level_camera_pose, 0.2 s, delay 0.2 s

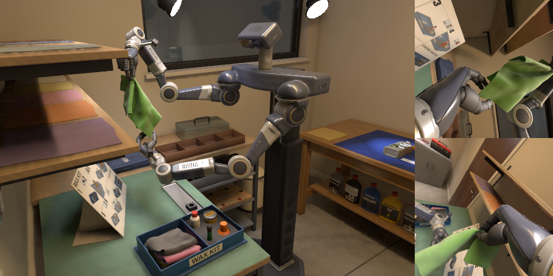R -333 190 1263, -2 95 -30, -7 -30 -95, 0, tips 16 34 126, 18 50 125, 6 46 125, -10 43 56, -22 42 51. L -277 442 1242, 11 -54 84, 96 -17 -23, 33, tips 15 -22 124, 24 -71 125, 6 -71 125, -9 -40 66, -21 -39 60. Base. Camera 1576, -1 35 94, 100 3 0
R417547566498595470493470405000t500500500i500500500m500500500r500500500l500500500 L431611560511446584596483477033t500500500i500500500m500500500r500500500l500500500 B500500500

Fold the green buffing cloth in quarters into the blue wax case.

Rt502529489i501485494m499489494 L431611560511446584596483477019t500492500i500509500m500509500r500500499
